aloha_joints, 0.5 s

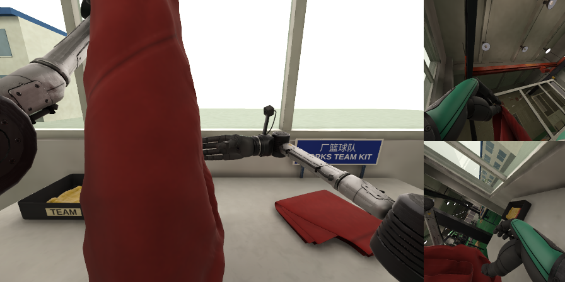R joints 108 14 -78 30 -12 82 -163, 642 10 1096, -70 71 8, 70 70 -14, 73, tips 15 3 125, 21 91 125, 4 91 125, -13 91 122, -27 93 108. L joints 131 0 -2 17 144 -101 -30, 445 85 1443, -74 -65 -17, 11 13 -98, 0, tips 15 -40 125, 22 -52 126, 2 -47 124, -12 -47 122, -28 -49 109. Torso joints 131. Base. Head 0 -2. Camera 226 0 1213, 97 0 -25, 0 -100 0
[2.282, -0.004, -0.042, 0.291, 2.520, -1.760, -0.529, 0.00, 0.015, -0.040, 0.125, 0.022, -0.052, 0.126, 0.002, -0.047, 0.124, -0.012, -0.047, 0.122, -0.028, -0.049, 0.109, 1.879, 0.242, -1.363, 0.524, -0.216, 1.438, -2.850, 0.76, 0.015, 0.003, 0.125, 0.021, 0.091, 0.125, 0.004, 0.091, 0.125, -0.013, 0.091, 0.122, -0.027, 0.093, 0.108, 0.131, 0.000, 0.000, 0.000, -0.001, -0.036]

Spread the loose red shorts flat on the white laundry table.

[2.273, -0.004, -0.041, 0.308, 2.521, -1.752, -0.524, 0.00, 0.020, -0.077, 0.106, 0.018, -0.028, 0.115, 0.005, -0.039, 0.120, -0.012, -0.047, 0.122, -0.028, -0.049, 0.109, 1.879, 0.269, -1.357, 0.611, -0.219, 1.415, -2.844, 0.73, 0.015, 0.004, 0.125, 0.021, 0.089, 0.125, 0.004, 0.089, 0.125, -0.013, 0.091, 0.122, -0.027, 0.091, 0.108, 0.131, 0.000, 0.000, 0.000, -0.001, -0.034]
